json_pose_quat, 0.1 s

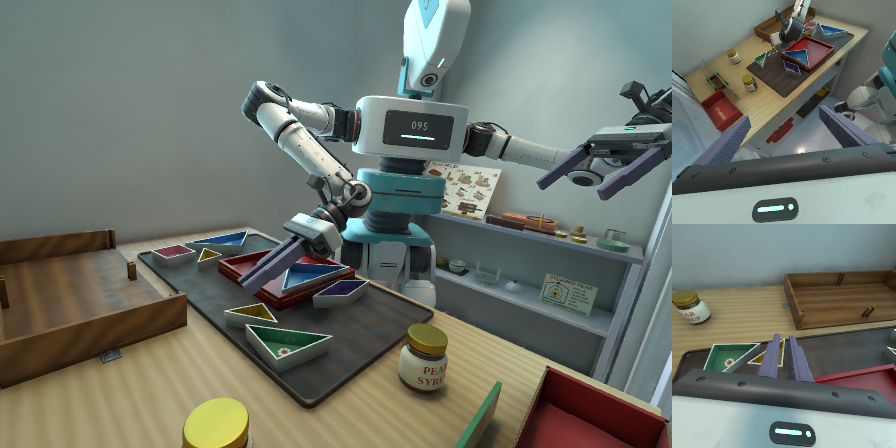R 561 -404 73, 42 -72 -55, -89 -45 -9, 15. L 502 200 281, 6 -74 -67, -100 -6 -2, 128. Camera 1070 -329 321, -96 12 -25, 10 99 9
{"right": {"position": [0.561, -0.404, 0.073], "rotation": [0.215, 0.739, -0.476, 0.425], "gripper": 0.015}, "left": {"position": [0.502, 0.200, 0.281], "rotation": [0.271, 0.660, -0.631, 0.302], "gripper": 0.128}}

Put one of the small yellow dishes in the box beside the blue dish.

{"right": {"position": [0.561, -0.404, 0.070]}, "left": {"rotation": [0.271, 0.661, -0.631, 0.303]}}
